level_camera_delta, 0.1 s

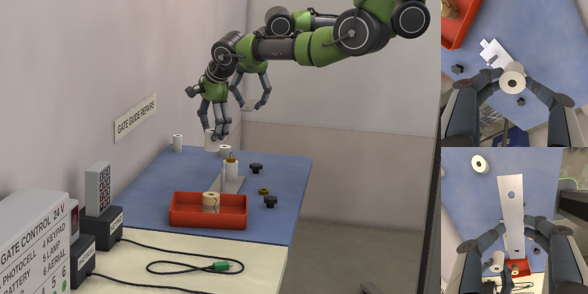R 101 436 1978, 3 100 0, 98 -3 -19, 25, tips 0 -21 145, 12 21 146, -12 21 145. L 0 486 1832, 1 100 -2, -55 2 84, 30, tips 0 22 144, 12 -25 146, -12 -24 146. Base. Camera 633, 1 27 96, 100 -4 0

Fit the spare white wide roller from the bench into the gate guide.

R500499500500500500485t500532484i500475490m500474489 L527500456499500500485t500470486i500528490m500526490 B500500500
